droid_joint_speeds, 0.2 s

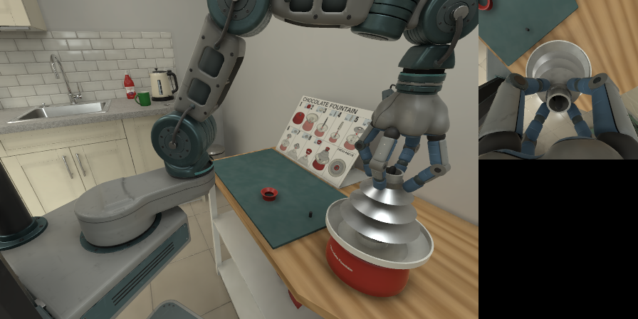R joints 26 46 22 83 0 76 44, 335 -471 244, 0 0 -100, -44 -90 0, 48, tips 0 -33 157, 34 0 157, 0 34 157, -33 0 157. Torso joints 578. Base. Camera -130 -404 468, 78 45 -44, 49 -87 -3

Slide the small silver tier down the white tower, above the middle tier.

[-0.02, -0.04, -0.23, -0.09, 0.06, 0.23, -0.02, 0.55, 0.000, -0.037, 0.000, 0.036, 0.000, 0.000, 0.000, 0.030, 0.000, -0.036, 0.000, 0.000, 0.000, 0.000, 0.000, 0.00]
